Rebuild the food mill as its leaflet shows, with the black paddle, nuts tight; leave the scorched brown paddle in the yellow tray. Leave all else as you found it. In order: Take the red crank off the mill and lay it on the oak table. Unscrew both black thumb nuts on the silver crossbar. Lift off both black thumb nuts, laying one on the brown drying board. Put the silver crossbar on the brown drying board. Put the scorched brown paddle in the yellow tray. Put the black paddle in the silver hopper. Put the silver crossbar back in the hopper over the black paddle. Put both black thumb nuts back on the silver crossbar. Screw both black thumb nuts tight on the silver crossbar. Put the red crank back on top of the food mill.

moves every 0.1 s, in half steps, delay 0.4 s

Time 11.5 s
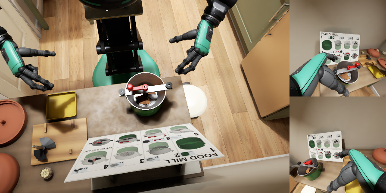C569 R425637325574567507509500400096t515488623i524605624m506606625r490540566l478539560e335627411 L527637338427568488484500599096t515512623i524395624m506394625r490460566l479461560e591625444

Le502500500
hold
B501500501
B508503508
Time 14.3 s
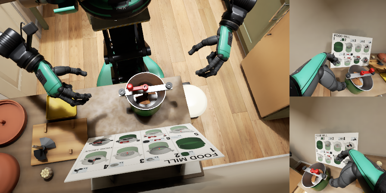C569 R455638312571568517523500403058t515509624i524581626m506584625r490540566l478539560e349625379 L543640333430568480473500596058t515491624i524419626m506416625r490460566l479461560e598625445

R548524514500498502500t501515498i499492499m500491498r500500499l501500499 L487514505t501484498i499508499m500508498r500499499l500500499
R538526512t500501500i500499500m500499500r500499500l501500500 L489514504t500499500i500501500m500501500r500499500l501500500
R530526511t500513498i500493499m500494499r500500499l500500499 L491512504t500487498i499507499m500506499r500500499l500500499
R523524507t499495501i501503500m500504501r500500501l500500501 L493508503t499506501i500497500m500497501r500500501l500500501
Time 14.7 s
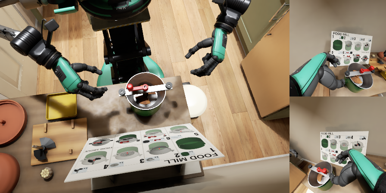C569 R467640316570569519526500404048t515515625i524577626m506577625r490540566l478539560e353623371 L541644334430569481473500596047t515485625i524423626m506423625r490460566l479461560e597625445

R520518504 L495506503500500498500
R514514503 L496506501
R509510504t500497500 L496504501t500503500
Ll500500499
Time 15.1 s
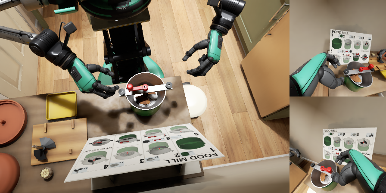C569 R474646318569569520527500404033t515524624i524572625m506572625r490540565l479539559e356623366 L539647334430569481473500596033t515476624i523428625m506427625r490460566l479461559e597625445

hold
L500500502
hold
R502502498t500504500i500498500m500497500 L500500500
